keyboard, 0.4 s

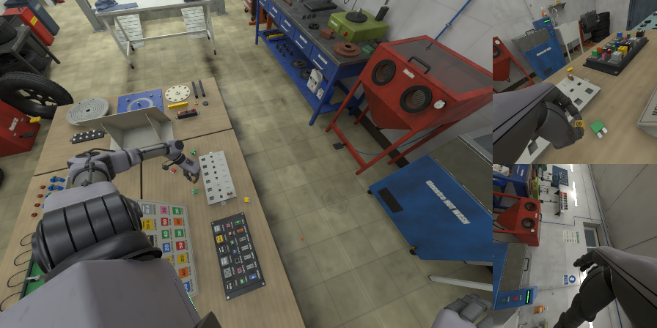R 507 494 -138, 95 30 -3, 19 -52 84, 96, tips 15 -12 123, 26 105 124, 5 106 125, -16 106 122, -40 102 103. L -298 847 368, -11 95 -29, -99 -8 12, 1, tips 15 -35 124, 21 -57 125, 5 -45 63, -12 -43 56, -28 -40 51. Base. Camera 1763, 0 87 49, 100 0 0

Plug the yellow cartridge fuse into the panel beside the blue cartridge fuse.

L> d1 x1 B -6 -108 4.9
